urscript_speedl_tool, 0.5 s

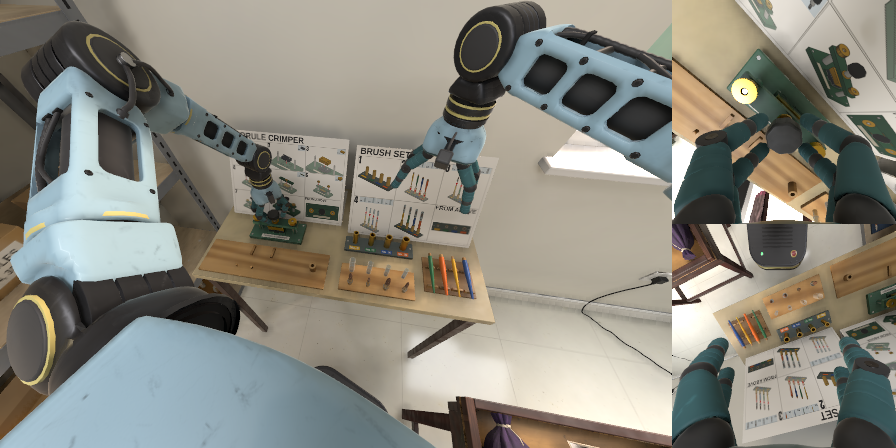R 183 292 319, 0 100 0, -86 0 51, 112, tips 19 -66 131, 19 66 131, -19 66 131, -19 -66 131. L -207 557 485, 0 100 0, 82 0 58, 32, tips 19 24 131, 19 -24 131, -19 -24 131, -19 24 131. Base. Camera 661, 0 78 62, 100 0 0

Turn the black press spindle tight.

speedl(in_tool([0.000, 0.000, 0.000, 0.00, 0.00, 0.00]), a=5) # right
rq_move(0) # right
set_thumb([0.000, 0.000, 0.000]) # right
set_index([0.000, 0.000, 0.000]) # right
set_middle([0.000, 0.000, 0.000]) # right
set_ring([0.000, 0.000, 0.000]) # right
speedl(in_tool([-0.001, 0.001, 0.000, 0.02, 0.00, 0.83]), a=5) # left
rq_move(226) # left
set_thumb([0.000, -0.020, 0.000]) # left
set_index([0.000, 0.021, 0.000]) # left
set_middle([0.000, 0.015, 0.000]) # left
set_ring([0.000, -0.018, 0.000]) # left
set_base([0.000, 0.000, 0.000])
